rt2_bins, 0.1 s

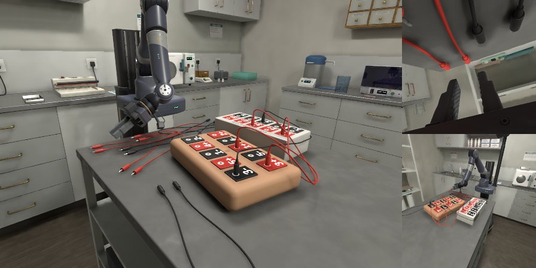R 414 -334 907, -7 -84 -54, 99 -10 2, 28. Base. Camera 1148 -602 1170, -70 63 -34, 66 75 2

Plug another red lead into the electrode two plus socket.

0 127 128 128 128 128 128 191 128 128 128
